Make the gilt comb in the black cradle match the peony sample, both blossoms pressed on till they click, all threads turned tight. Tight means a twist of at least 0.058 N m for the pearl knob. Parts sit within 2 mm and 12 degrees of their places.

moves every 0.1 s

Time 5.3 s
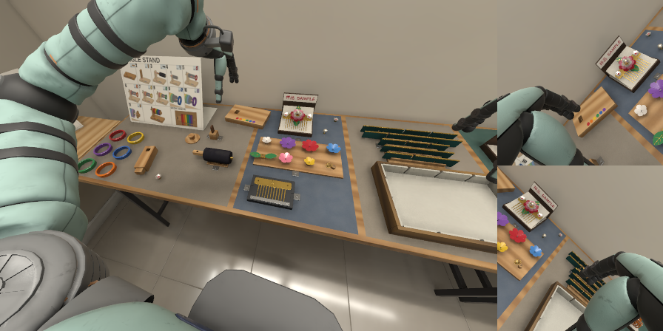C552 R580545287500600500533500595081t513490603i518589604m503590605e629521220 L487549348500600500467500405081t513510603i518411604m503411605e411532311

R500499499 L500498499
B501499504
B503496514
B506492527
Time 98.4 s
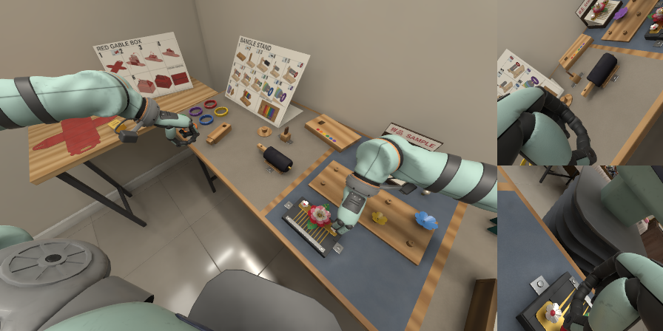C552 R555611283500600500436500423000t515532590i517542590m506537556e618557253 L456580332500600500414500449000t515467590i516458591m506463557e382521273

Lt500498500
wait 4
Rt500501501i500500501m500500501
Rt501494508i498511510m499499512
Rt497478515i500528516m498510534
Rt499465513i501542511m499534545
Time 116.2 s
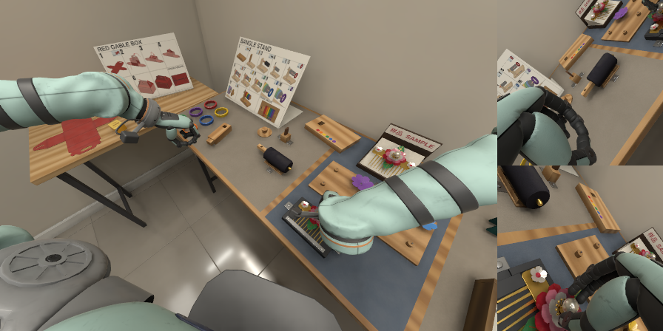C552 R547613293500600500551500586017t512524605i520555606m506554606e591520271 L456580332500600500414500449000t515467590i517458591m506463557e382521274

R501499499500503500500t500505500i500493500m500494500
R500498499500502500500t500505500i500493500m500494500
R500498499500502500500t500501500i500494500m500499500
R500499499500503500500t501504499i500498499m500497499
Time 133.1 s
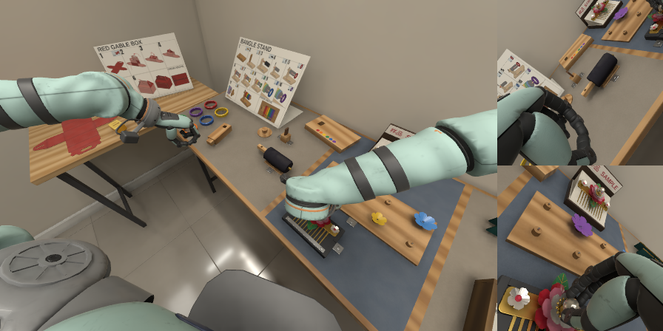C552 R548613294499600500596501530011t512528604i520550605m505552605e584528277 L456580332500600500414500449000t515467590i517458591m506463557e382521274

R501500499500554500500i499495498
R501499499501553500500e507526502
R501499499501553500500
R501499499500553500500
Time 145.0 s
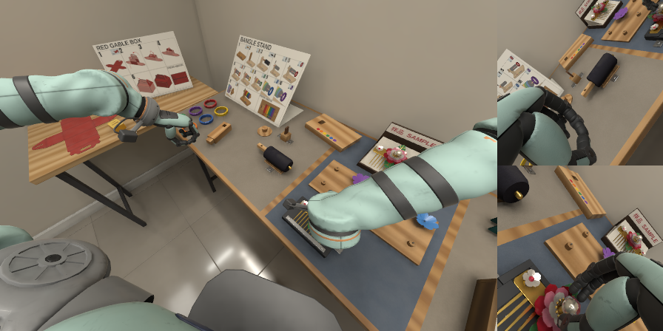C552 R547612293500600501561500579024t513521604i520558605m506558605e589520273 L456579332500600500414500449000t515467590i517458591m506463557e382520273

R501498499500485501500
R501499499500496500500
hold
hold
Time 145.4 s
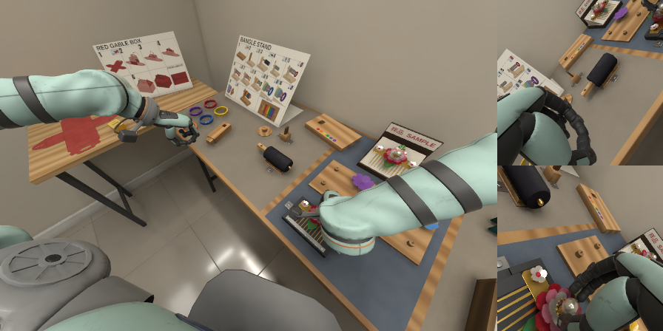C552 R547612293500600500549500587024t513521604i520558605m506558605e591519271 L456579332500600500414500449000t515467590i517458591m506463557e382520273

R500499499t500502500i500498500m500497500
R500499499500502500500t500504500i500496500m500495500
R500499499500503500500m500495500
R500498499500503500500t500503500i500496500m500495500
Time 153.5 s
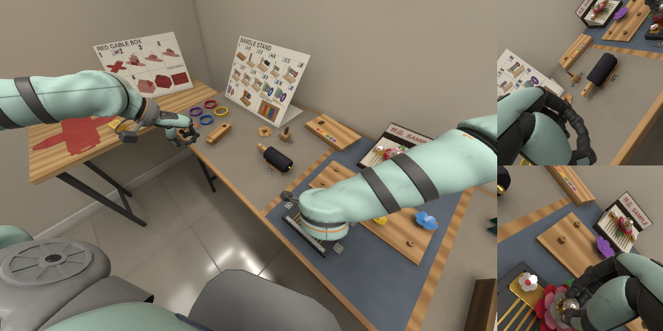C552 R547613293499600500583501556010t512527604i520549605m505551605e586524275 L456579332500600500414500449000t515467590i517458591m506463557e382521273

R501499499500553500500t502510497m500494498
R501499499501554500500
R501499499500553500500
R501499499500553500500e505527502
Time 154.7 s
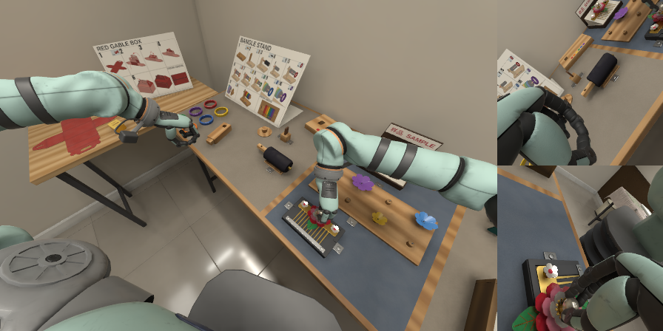C552 R548613293501600500473500404010t512527604i521549606m506551606e602561267 L456580332500600500414500449000t515467590i517458591m506463557e382521273

R500499498501553500500e524543465
R500499498501553501500
R500500498500554501500
R500499498500552500500
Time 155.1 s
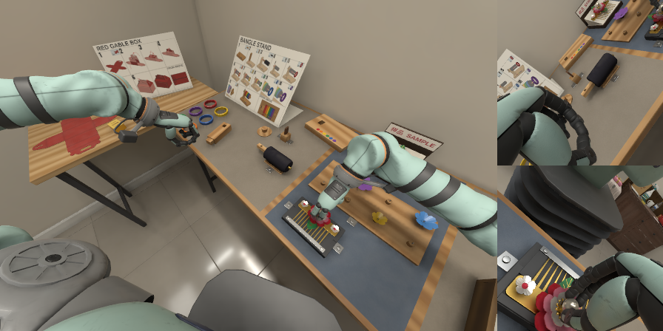C552 R548613293500600500417500444010t512527604i521549606m506551606e612579251 L456579332500600500414500449000t515467590i517458591m506463557e382520273

R500499499500542500500
R499499499501530500500
R499499499501517500500
Rt504507498i499498499m499495498
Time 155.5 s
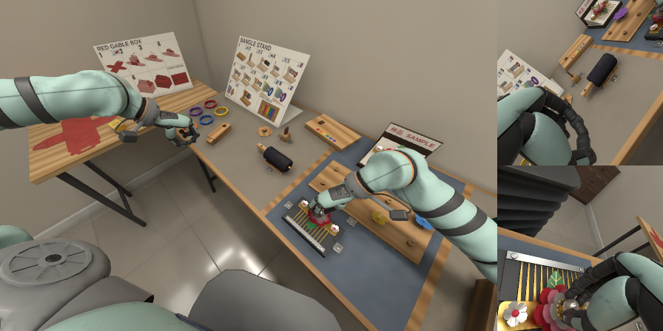C552 R548613293501600500400501499010t511527604i520548605m506551606e614587241 L456579332500600500414500449000t515467590i517458591m506463557e382521273

Rt505508498
Rt505509498
Rt504508498m500496498
Rt501503500i500499500m500499500
R500499499500499500500t500499500i500501500m500501500
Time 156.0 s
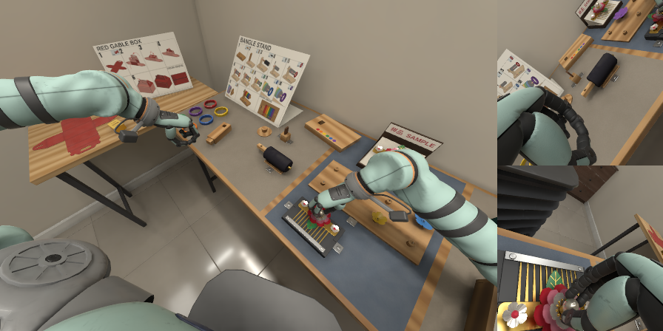C552 R547613293500600500400500500011t511527605i520549605m505551606e614587241 L456580332500600500414500449000t515467590i517458591m506463557e382521273

Rt500499500m500502500
R500499499500499500500t500498500i500502500m500502500
R500499499500498500500t500498500i500503500m500503500
R500499499500497500500t501494500i500508500m500506500
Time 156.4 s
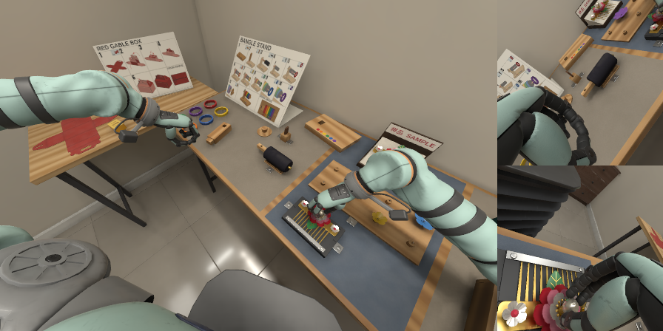C552 R547613293500600500400500497016t511524605i520551605m505554606e614586241 L456580332500600500414500449000t515467590i517458591m506463557e382521273

R501499499500496500500m500505500
R501498499500493500500t501497500
R500498499500485500500t501500500m500501500
R500499499500475500500
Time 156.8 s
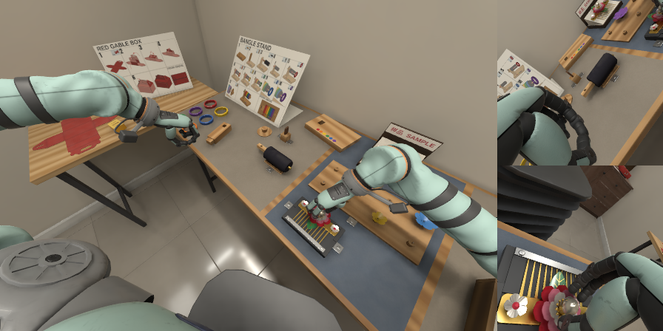C552 R547613293500600500402500479025t512520605i520558605m505558606e613584244 L456579332500600500414500449000t515467590i517458591m506463557e382521273

R501499499500461500500e491477530
R501498499500449500500
R500498499500444500500
R500498500500444500500
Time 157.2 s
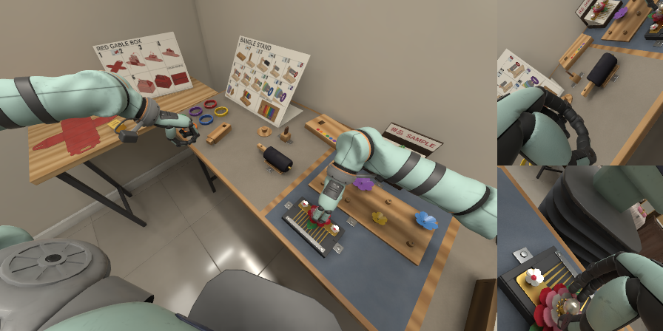C552 R548613293500600500444500417025t512521605i520558605m505558606e608571259 L456580332500600500414500449000t515467590i517458591m506463557e382521273

R500497500500444500500
R500497499501443500500
R500498499501444500500
R500499499500444500500
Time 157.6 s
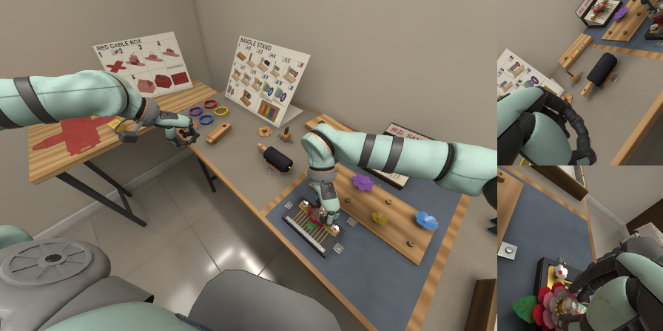C552 R548613293500600501525501403025t512521605i520558605m505558606e596552273 L456580332500600500414500449000t515467590i517458591m506463557e382521273

R500499499500443500500e471467516
R500498499500446500500
R501498499500456500500
R501498498500468500500
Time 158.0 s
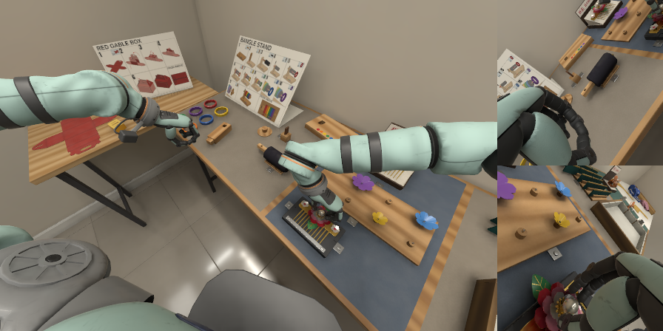C552 R548613293500600500584500445025t512521605i520558605m505558606e586539278 L456580332500600500414500449000t515467590i517458591m506463557e382521273

R500499498500483500500
R500499499
hold
hold
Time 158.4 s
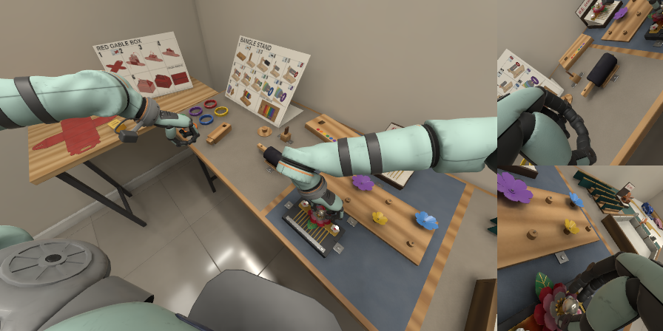C552 R547613293500600500588500453025t512521605i520558605m505558606e585536278 L456580332500600500414500449000t515467590i517458591m506463557e382521273

R500499498500501500500t501504500i500497500m500496500
R500499498500502500500t501506500i500495500m500494500
R501499499500503500500i500495500
R501498499t500505500i500494500m500494500
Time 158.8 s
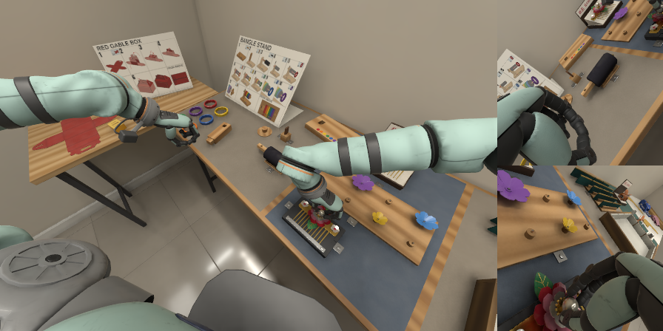C552 R548613293500600500587500451016t513526605i520554605m505553606e585537278 L456580332500600500414500449000t515467590i517458591m506463557e382521273

R501498499500502500500t500505500i500494500m500494500
R500499499500503500500t499500500i499494500m500494500
R500499499500505500500t500499500m500499499
R501499499500507500500t501507498i499497499m500496498
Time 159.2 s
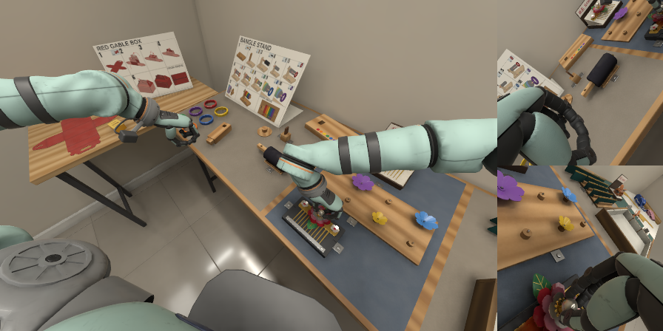C552 R547613293500600500584500446012t512526605i520549606m505551606e585537278 L456579332500600500414500449000t515467590i517458591m506463557e382521273

R500500499500515500500t501514496i499495498m500493496
R500500499501526500500t502516495i499495497m500492496e509518498
R501500499501539500500t502512496i499495498m500493497
R501500498500550500500t503512496m499491496
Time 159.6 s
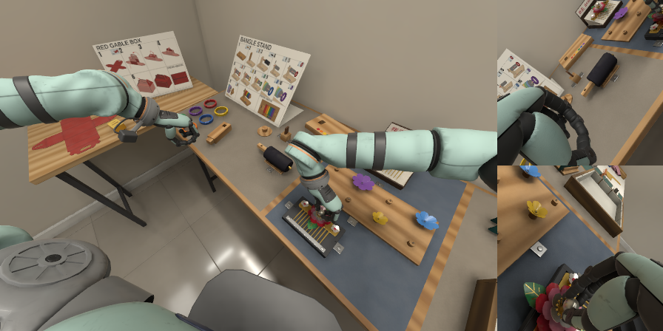C552 R548613293500600500550500414009t511528604i521549605m506552606e589543276 L456579332500600500414500449000t515467590i517458591m506463557e382520273

R501500497500555500500t504513496i498494498m499490496
R501500497500556501500t505515495m499489495
R500499498500557501500m500490496e530545473
R500499498500557500500
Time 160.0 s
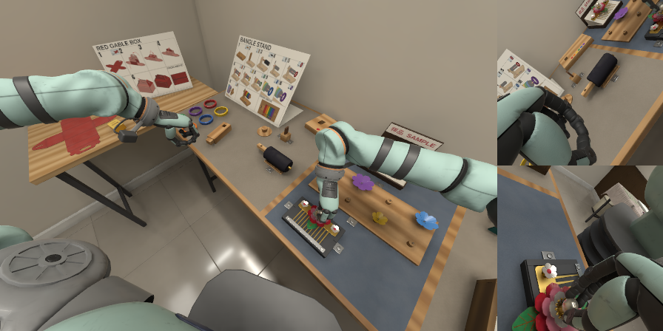C552 R547613293500600500479500402009t510528604i520549605m505550606e601560268 L456579332500600500414500449000t515467590i517458591m506463557e382520273

R500500498500557500500t507515495m500491496
R500500498500557500500
R501500498500557501500
R500500498501555501500t510515495e513540457
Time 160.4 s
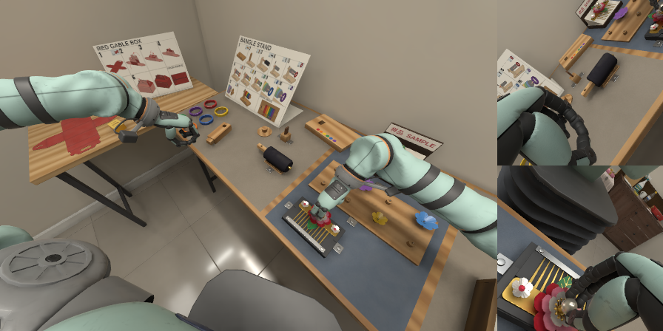C552 R548613293500600500413500451008t507529604i520549605m506549605e612577252 L456580332500600500414500449000t515467590i517458591m506463557e382521273

R500500498500545501500
R501500497500533501500t513515495i498493497
R501500497500518500500
R501500497500506500500
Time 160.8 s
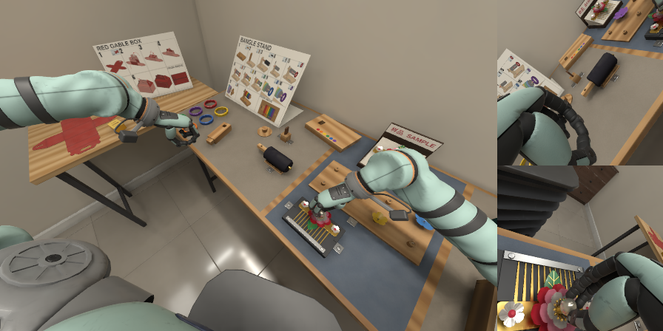C552 R548613293500600500400500499005t506531603i520549605m506548605e614587241 L456580332500600500414500449000t515467590i517458591m506463557e382521273

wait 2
Rt508506499i499496499m499497499
Rt500499500i500499500m500499500
Ri500501500m500501500
Rt501498500i500502500m500502500
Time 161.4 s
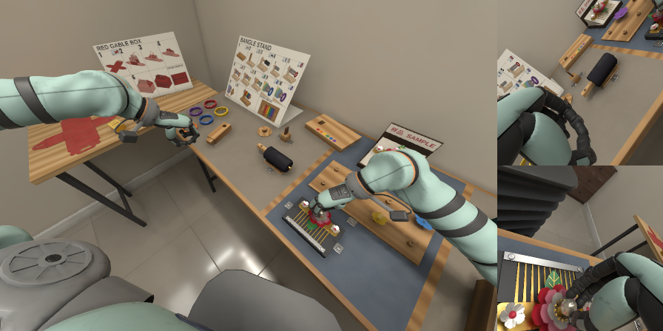C552 R548613293500600500400500500007t504530603i520549605m505549605e614587240 L456580332500600500414500449000t515467590i517458591m506463557e382521273

Rt502498500i500503499m500502499
Rt502497501i500503500m500503500
Rt505492501i500507500m500508500
Rt508491501m500509500
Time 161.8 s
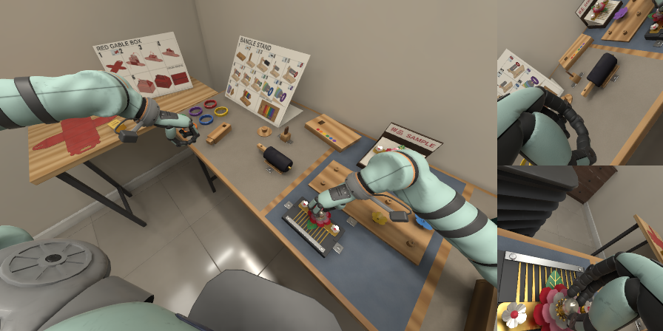C552 R548613293500600500400500500012t505527603i520552605m505552605e614587240 L456580332500600500414500449000t515467590i517458591m506463557e382521273

Rt508493501m500506500
Rt504498500m500502500
Rt501500500m500499500
hold
hold
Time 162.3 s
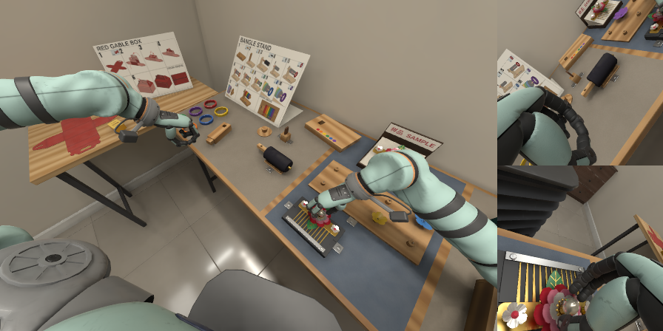C552 R548613293500600500400500500025t512520604i520558605m505558605e614587240 L456580332500600500414500449000t515467590i517458591m506463557e382521273

R500492499t500496500i500504500m500504500 Lt500498500
R500484499t500491500i500510500m500510500 Lt500506508i498494507m500500501
R499476500500495500500t500485500i500515500m500515500 Lt499525515i496472515m500500504
R497471501500489500500t500482500i500517500m500517500 Lt496537513i497457512m500500505
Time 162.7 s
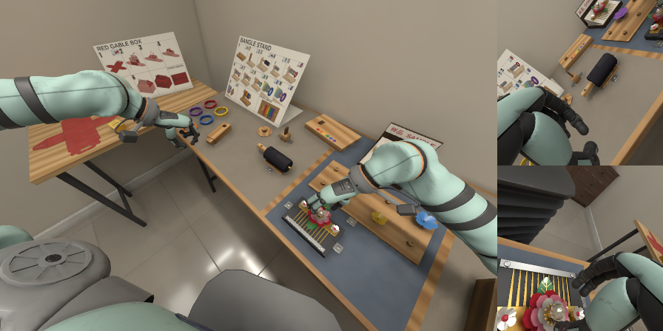C552 R547606293500600500400500494046t512510604i520569605m505569605e614584243 L456580332500600500414500449014t514480602i514443604m506463559e382521273

R493475503500481500500t500481500i500518500m500518500 Lt500536506i498463505
R490482505500473500500t501482499i500517499m500518500 Lt499523499i499478498
R489485506500469500500 Li500491498
R489486506500469500500
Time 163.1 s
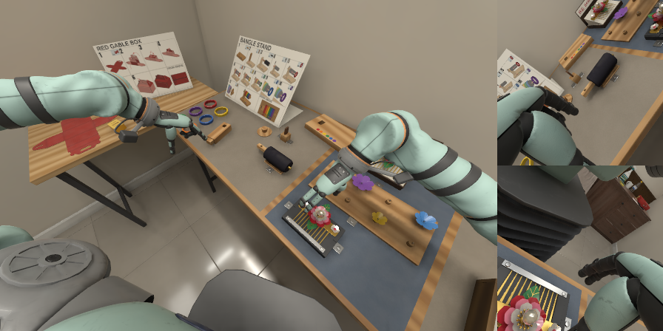C552 R543598296500600500411500455081t513491603i520588604m505588605e610573255 L456580332500600500414500449059t513509604i513412604m506463562e382521273

R490486506500469500500 Lt500502499
R490486505500469500500
R489486505500469500500e476471527
R489486506501469500500e473470525
